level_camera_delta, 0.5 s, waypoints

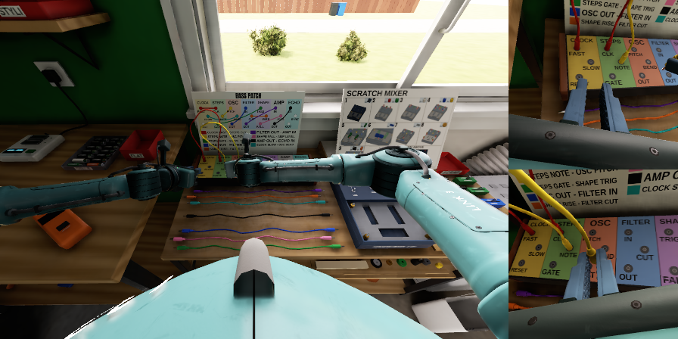R -53 438 454, -20 60 77, 97 0 26, 10. L -202 427 409, 20 60 77, 97 0 -25, 17. Base. Head 0 46. Camera 559, 0 72 70, 100 0 0

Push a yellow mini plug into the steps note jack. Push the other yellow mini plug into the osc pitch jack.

R482522572499499500491 L499500500500499500500 B499500500 E500500
